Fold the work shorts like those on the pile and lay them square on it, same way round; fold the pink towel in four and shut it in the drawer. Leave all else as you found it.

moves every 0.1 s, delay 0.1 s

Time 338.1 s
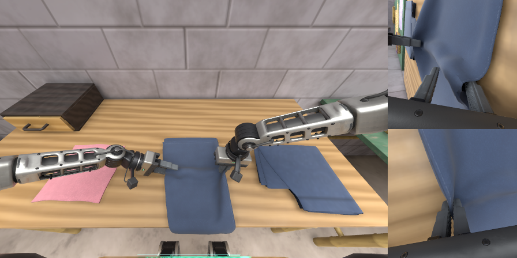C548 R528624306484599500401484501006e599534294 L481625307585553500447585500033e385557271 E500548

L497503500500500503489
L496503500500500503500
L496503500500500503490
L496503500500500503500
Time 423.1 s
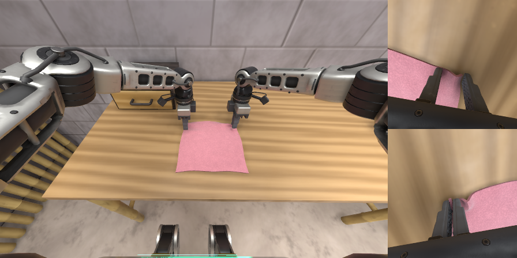C548 R546607351499599487500487401005e585531301 L492607352500600496500504600030e441528309 E500548

L500503496499500500495
L499503496498501500500
L499503497498500500495
L500503496498500500500
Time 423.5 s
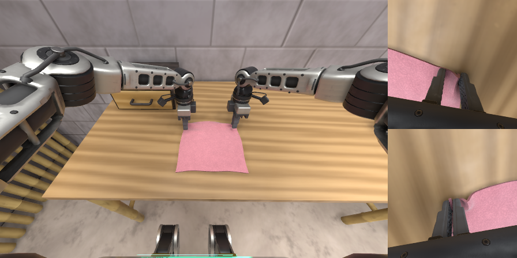C548 R546607351499599487500487401005e585531301 L491607351500600494500506600019e441528309 E500548

L500503496498500500495
L500503496497500500500
L499503496496500500495
L499502496496500500500
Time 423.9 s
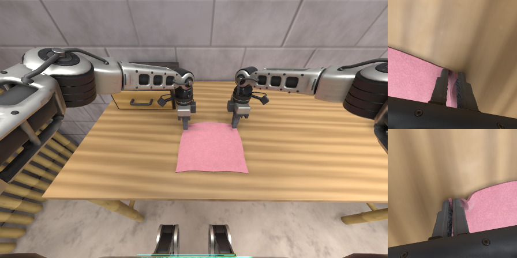C548 R546607351499599487500487401005e585531301 L492607350500600491500509600011e441529309 E500548

L500502496498500500497
L500502496
L500502497
L500503498499500501500
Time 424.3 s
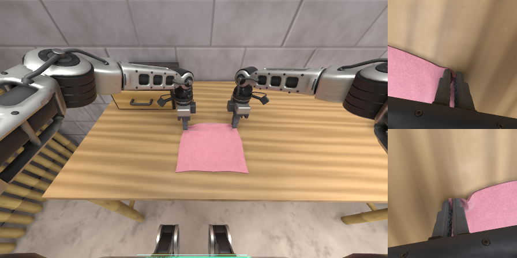C548 R546607351499599487500487401005e585531301 L491607349500599489500511599008e441529309 E500548

hold
hold
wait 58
R500499497 L499498497500500500500
R500496495501500500500 L499493496501500500500
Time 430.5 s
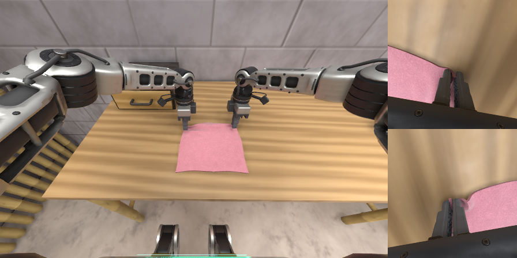C548 R546607351499599487500487401005e585531301 L491607349500599488500512599008e441529309 E500548

R500492494502500500500 L499490495502500500500
R500490493502500500500 L500489494
R500489491502499499500 L500489493501500500500
R500489490502500499500 L500490492502500500500
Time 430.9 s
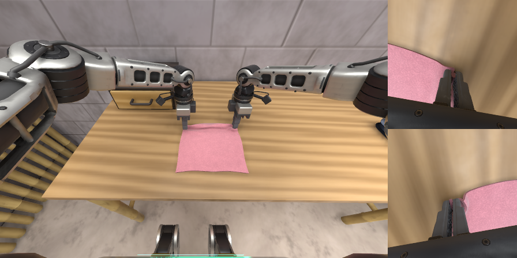C548 R546604348500599489500489401005e589529300 L491604346500599490500510599006e438526309 E500548

R500489489503500500500 L499490491503500500500
R500489488504500500500 L499490490504500500500
R499489485504500500500e515487490 L499490488504500500500
R499488482504500500500 L499490486504500500500
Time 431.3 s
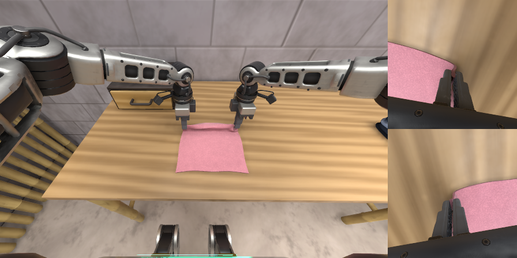C548 R546599343500600493500493400005e594525297 L491599343500600494500506600006e434521308 E500548

R500487480505500500500 L499490484505500499500
R500487478505500500500 L499491481505500500500
R499486476504500500500 L499490479504500500500
R499487476504500500500 L499491480504500500500
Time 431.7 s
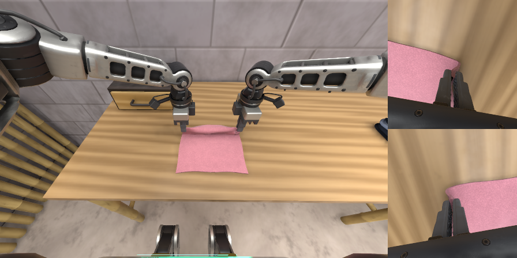C548 R545595335500600501500501400005e600521292 L490596336500600501500499600006e429515306 E500548

R499492485 L499495488
L499498495
hold
hold
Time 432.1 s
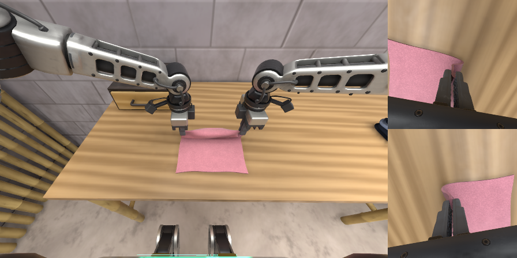C548 R545591329500600505500505400005e604519289 L490594330500600505500495600006e426512305 E500548

hold
hold
hold
R500502492502500500500 L500502494503500500500
R499505484505500500500 L500504487505500500500
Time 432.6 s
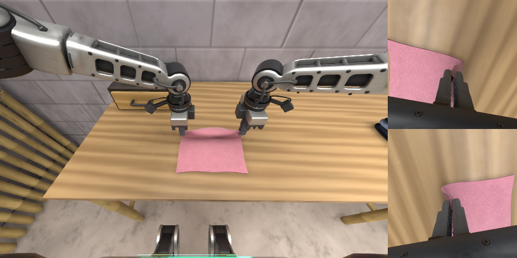C548 R545591329500600504500504400005e604519289 L490593330500600505500495600006e426512305 E500548

R499506481506500500500 L499505483505500500500e499492497
R499507482505500500500 L499506484505500500500
R500508483505500500500e507499493 L499506485505500500500
R500508483505500500500 L499506486505500500500
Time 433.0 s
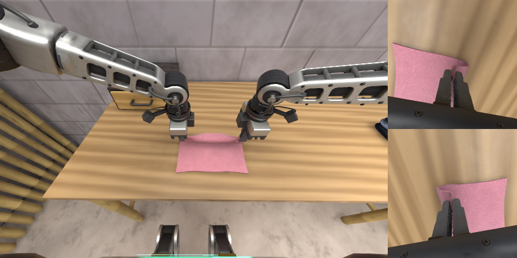C548 R545593322501599512500512401005e607520286 L489595324500599512500488599006e426509304 E500548

R500508483505500500500 L499507487505500500500
R499509484505500500500 L500508487505500500500
R499510485505500500500 L500508488505500500495
R500511486505500500500 L499508489505500500500
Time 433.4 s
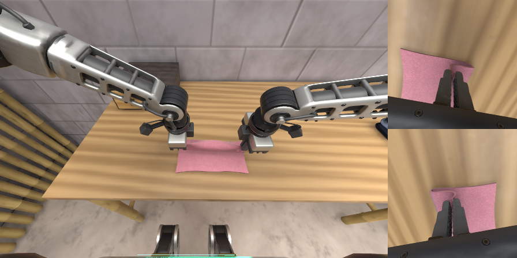C548 R544597314501598519500519402005e609520283 L489598318500598520500480598006e426508303 E500548

R500511487504500500500 L499509489505500500500
R500512487504500500500 L499510489505500500500
R500513487505500500500 L500510490505500500500
R500512488505500500500 L500510492504500500500
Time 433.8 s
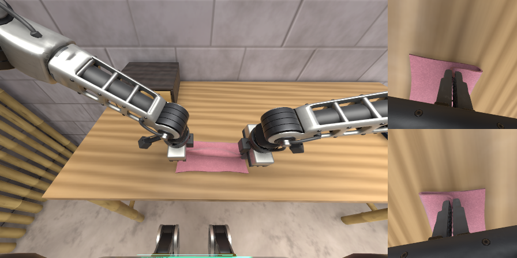C548 R544601309501597526500526403005e611524283 L489601313501596527500473596004e428509304 E500548

R500508493 L500507495503500500500
hold
hold
R500500500
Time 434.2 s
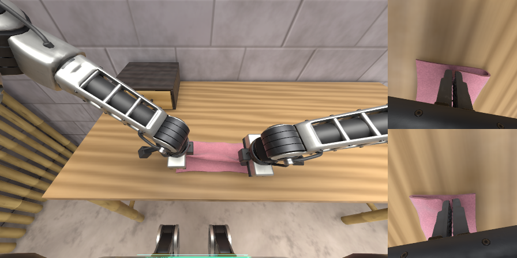C548 R544605306501595530500530405005e611527283 L489604311501595531500469595004e430511305 E500548

hold
R500500500500500500512 L500500500500500500512
R500500498499500500500 L499500499499500500500
R500499496497500500516 L500499497497500500517
R500498496496500500500 L500499496496500500500
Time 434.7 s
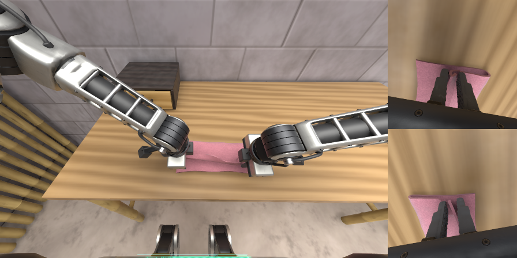C548 R544605305501595530500530405017e611526283 L489604311501595530500470595016e430511305 E500548

R500498497496500500507 L500499496497500500506
R500497497497500500500 L500498497497500500500
R500496498497500500507 L500497497496500500507
R500495498496500500500 L500495498496500500500e500493498
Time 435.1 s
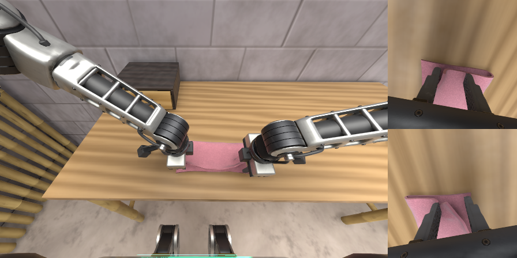C548 R544604304501597525500525403040e611525282 L489604309501597525500475597039e429510305 E500548

R500493498496500500500 L500493498496500500500e498492498
R500488498495500500500 L500487497495500500500
R500482499493500500500 L499481496493500500500
R500477500492500500500 L500477497492500500500
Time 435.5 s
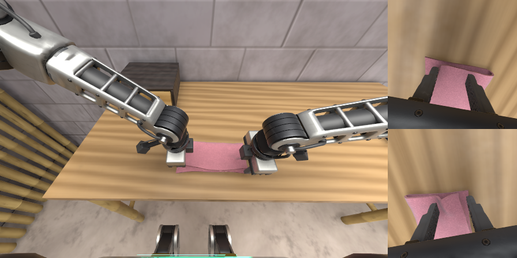C548 R544601303501598518500518402047e611523282 L489601308501598519500481598046e428508304 E500548

R501475500492500500497 L500477498492500500500
R503477501494500500497 L498479500
R506480502496500500500 L495482502499500500497
R513481504497500500500e508491487 L490484506501500500500
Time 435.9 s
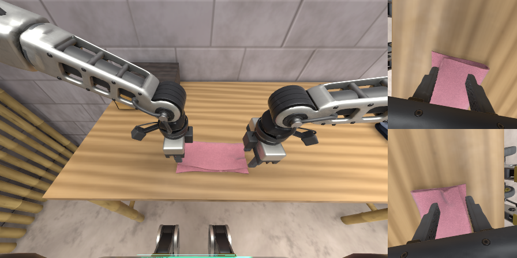C548 R545591303500600508500508400044e612519280 L488591307501600509500491600046e423504301 E500548

R519482505498500500500 L486485510
R526483506498500500500 L481487513502500501500
R531483507498500500497 L477488516
R537484507497500499500 L472489519501500500500e475496486
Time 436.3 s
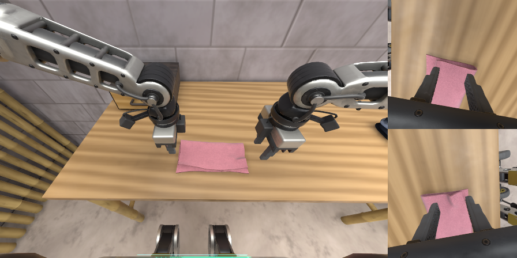C548 R552583305500600504500504400044e617516273 L483584311500599511500489599043e417501298 E500548

R540485509497500499500 L469490522501500500496
R544487509 L466492524502500500500
R545489509498500500500 L467495524
R529493505 L478497515
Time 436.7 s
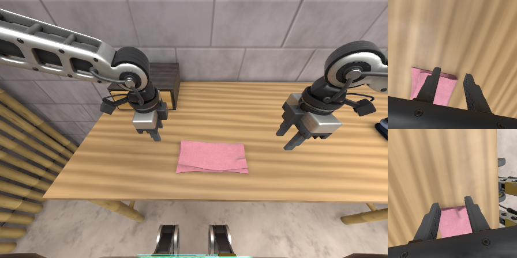C548 R569577308500600501500501400041e624519260 L470581320501599513500487599039e405501291 E500548

L492499506
R501500501
hold
hold
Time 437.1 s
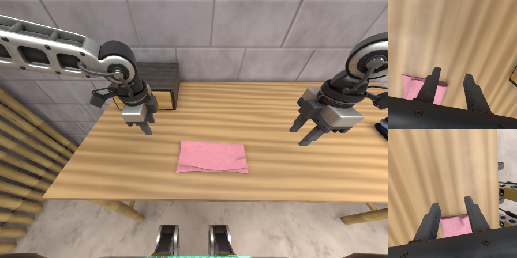C548 R577575309500600499500499400041e625520256 L464580324501599513500487599039e401502289 E500548

hold
R489508497501500500497 L508506493
R479516495 L517512487
R475519493502500500500 L520515484499500500500
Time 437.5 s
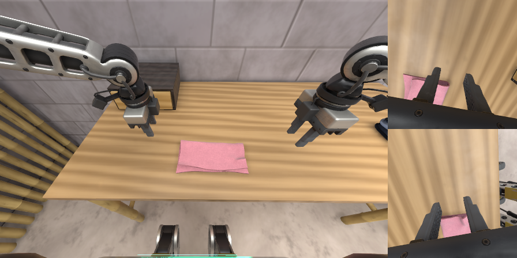C548 R574577309500600500500500400038e625520257 L466581322500599513500487599039e402502290 E500548

R475519493502500500500e494497514 L520515484498500500500
R475519493502500500500 L520515484
R475518494502500500500 L520515484499500500497
R475518493502500500497 L520515484499500500497e520503512
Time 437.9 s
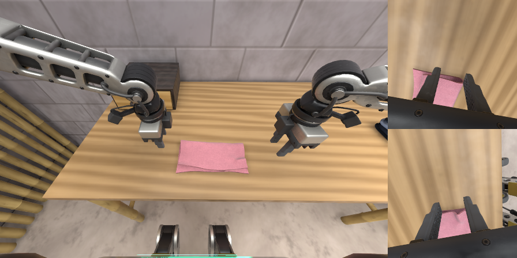C548 R563585306501600503500503400038e622519264 L475588316500599512500488599039e409504295 E500548

R475518493502500500500 L520515484e521502511
R475519494502500501500 L519515484499500500500e521504511
R475519494502500501500 L519515485498500500500e521507511
R475518493502500500500 L520515485e521509511
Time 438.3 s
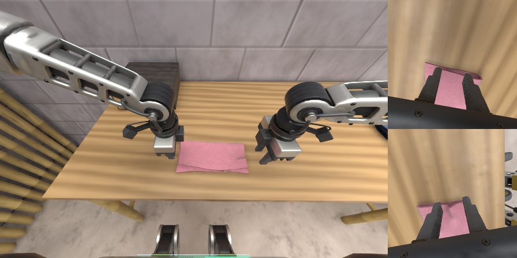C548 R552593303500600506500506400035e618520273 L483594309500599510500490599036e418505300 E500548

R477517493502500500500 L518514485499500499500e521509509
R485511496 L511508490e513505505
Le505501501
L501500500
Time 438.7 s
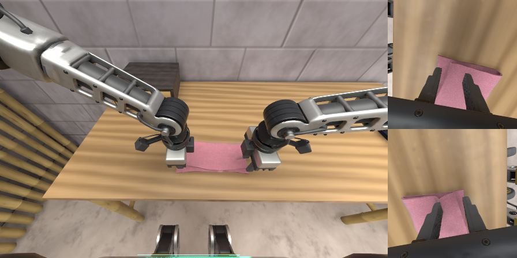C548 R544599301501600508500508400035e611522282 L489599304500600509500491600036e426508304 E500548

hold
hold
hold
R500507500498500500497 L497507503498500500496
R500514499496500500500 L495514505496500500500
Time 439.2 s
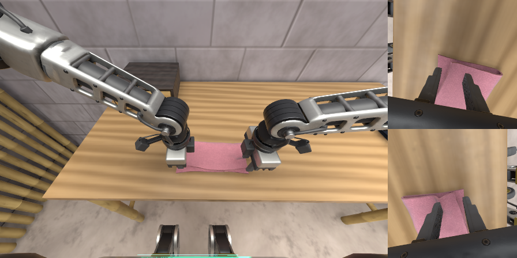C548 R544599301500600508500508400035e611522282 L489599304500600509500491600036e427508304 E500548

R500517499 L496517504
R500515500 L499515501
R500512499 L500512499
R500509500500500500496 L500509500500500500496
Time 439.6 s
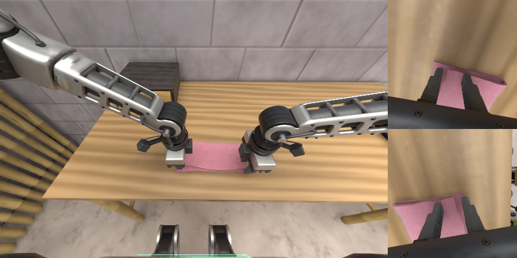C548 R544605301500600504500504400032e610525283 L488605305500600505500495600032e426513305 E500548

R500505501 L500505501
R500502502501500500495 L500502502500500500494
R500502503 L500501503501500500500
R500502503501500500495 L500501504502500500495
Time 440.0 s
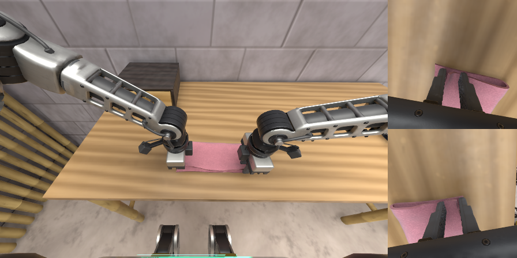C548 R544607302500600505500505400023e610526284 L488607306500600505500495600022e426514305 E500548

R501502504502500500500 L500501504502500500500
R501502503503500500494 L500501503502500500495
R501502504 L500501503503500500500
R500502503502500500497 L500501503502500500496
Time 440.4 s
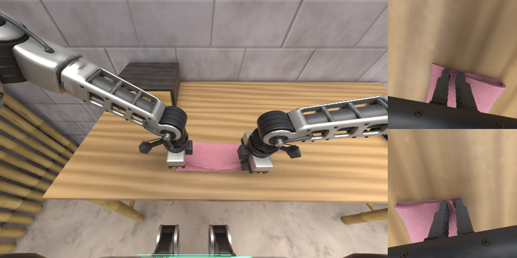C548 R544607303500600508500508400012e610526284 L488607307501600508500492600013e427514305 E500548

R500502504 L500501504501500501500
R500502503500500500497 L500501504501500501497
R500501504 L500501504
R501501503500500500503 L499501503500500500500
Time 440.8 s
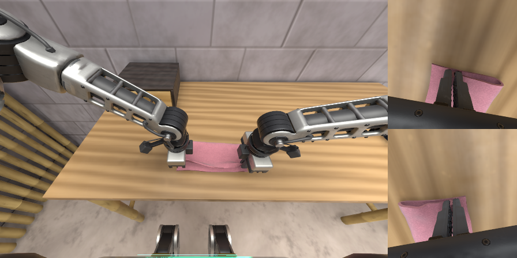C548 R544607304500600510500510400004e610526284 L488607308500599511500489599005e427514305 E500548

hold
R500502501
R500502501500500499495 L500502501500500500490
hold
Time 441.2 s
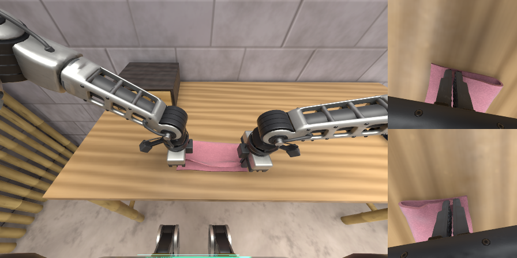C548 R544607305500600510500510400005e610526284 L488607309500599511500489599005e427514305 E500548

hold
hold
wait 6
R501499500 L499499501
R501496500e501495499 L499497500
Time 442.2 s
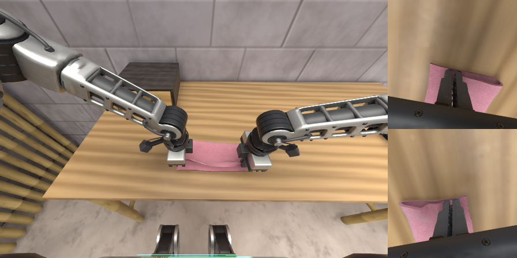C548 R544607305501599510500510401003e610526284 L488607309500599511500489599004e427514305 E500548

R500496499e500495500 L499497499
R500497498e500495500 L499497498
R500498498e502498499 L499498498
R500499498501500500500 L500500497
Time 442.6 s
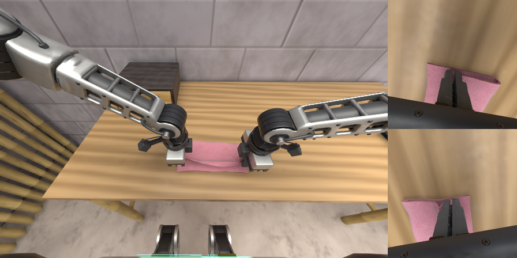C548 R544605304501599510500510401003e610524284 L488605308500599511500489599003e426512305 E500548

R500500497 L500500496501500500500
R500500496501500500500 L499500494502500500500
R500500495 L499500493
R500500494501500500500 L500500492501500500500
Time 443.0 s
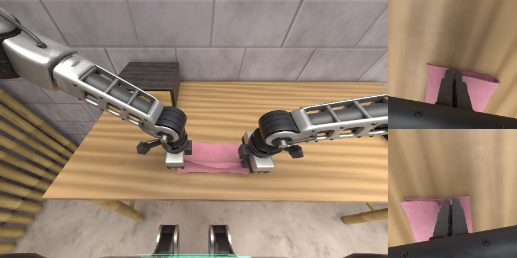C548 R544605303501599512500512401003e610525283 L488605306501599512500488599003e426512305 E500548

R501500494501500500500 L500500491501500500500
R501500494501500500500 L500500491
R500501496 L500501494e505497500
R500501498 Le504497500
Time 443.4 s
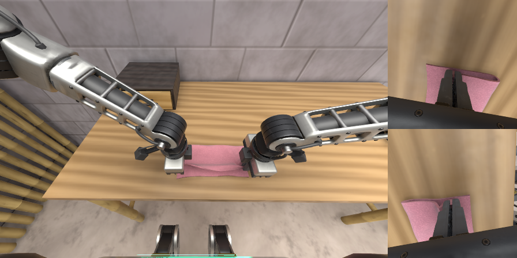C548 R544605300500599513500513401003e611525282 L488605302501599513500487599003e427512305 E500548

hold
hold
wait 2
R500493506499500500500 L500493505
R500486512498500500500 L500486510499500500500
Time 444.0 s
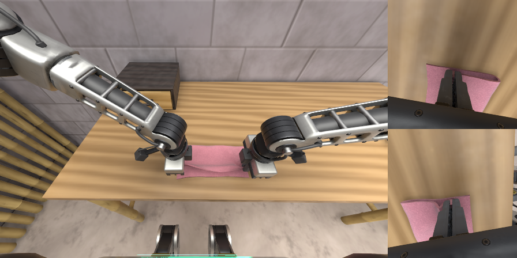C548 R544605300501599513500513401003e611525282 L488605302501599513500487599003e428511305 E500548

R500483514498500500500 L499483513498500500500
R500483514498500500500 L499483513497500500500
R500484514498500500500 L500484512497500501500
R500484514498500500500 L500484512498500501500
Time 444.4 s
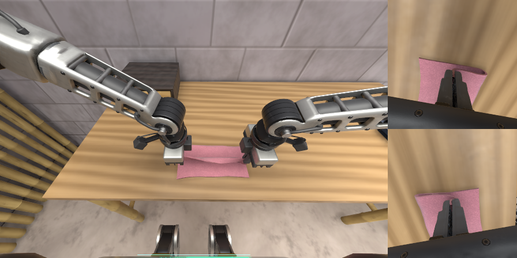C548 R544599305500599510500510401003e611522282 L488599307501599511500489599003e425508303 E500548

R501483514498500500500 L500483513498500500500
R500482514498500500500 L500482514
R500482514498500500500e496489502 L499482515498500500500
R500483514498500500500 L500483514
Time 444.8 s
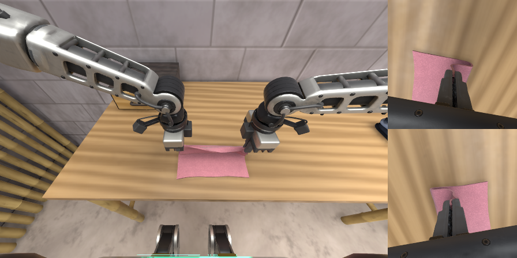C548 R545591311500600507500507400003e610519283 L488591313501600508500492600003e423505302 E500548

R501487511 L500487511499500500500
R501491506499500500500 L500491507499500500500
R500498499 L500498499
R500505492501500500500 L499506491501500501500
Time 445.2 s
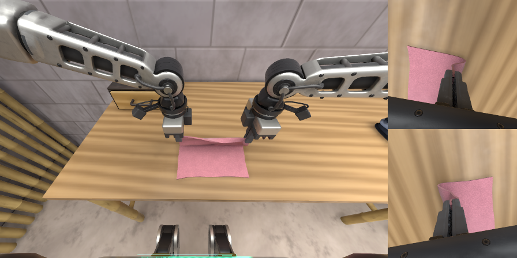C548 R545586316500600505500505400003e609516283 L488586317501600506500494600003e422504301 E500548

R500512485502500499500 L499513483502500501500
R500516480502500500500 L500516479503500500500
R500518478502500500500 L500517477
R500517480502500500500 L500517479502500500500e507500502
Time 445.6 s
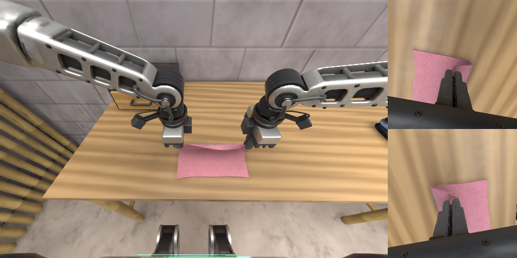C548 R545590310500600508500508400003e610518282 L488590311500600509500491600003e422505301 E500548

R500515484502500500500 L500515482502500500500
R500514486 L500513485
R500513488501500500500 L499513487501500500500
R500513489e500502501 L499513489
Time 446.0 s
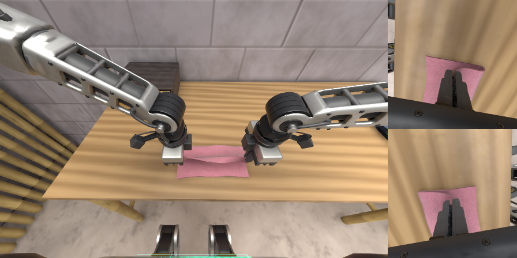C548 R544596303500599510500510401003e612521281 L488596303500599511500489599003e425505302 E500548

R500513490501500500500e498503502 L500513489501500500500
R500512491 L500513490501500500500
R500512492501500500500 L500512492501500500500
R500511493502500500500 L500511493501500500500
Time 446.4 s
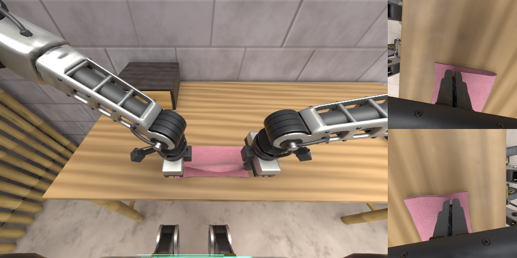C548 R544602299500599512500512401003e611523282 L487602299500599513500487599003e428508304 E500548

R500507496 L500507496501500500500
hold
hold
hold
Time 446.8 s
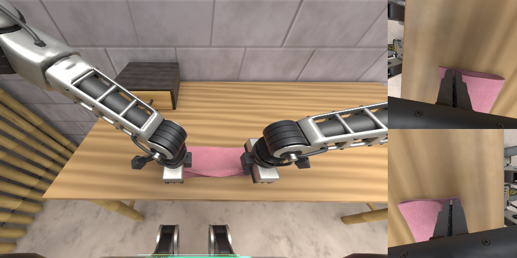C548 R544605297500599514500514401003e611525282 L487605297501599514500486599003e429510305 E500548

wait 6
R500500498500500500514 L500500497500500500514
R500500496500500500530 L499500495500500500530
R500500496 L500500494
R500499497500500500504 L500500495500500500503
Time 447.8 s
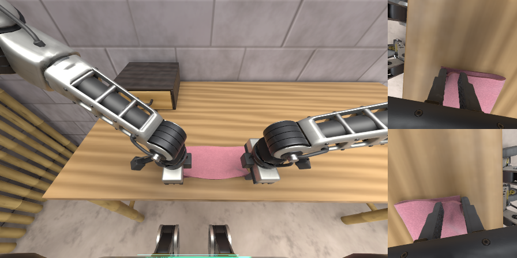C548 R544605296500599514500514401033e611525282 L487605296501599514500486599033e429510305 E500548

R500498498499500500500 L500498496499500500500
R500496498498500500503 L500496496498500500504
R500493499497500500500 L500493497498500500500
R500490500 L500490498498500500500
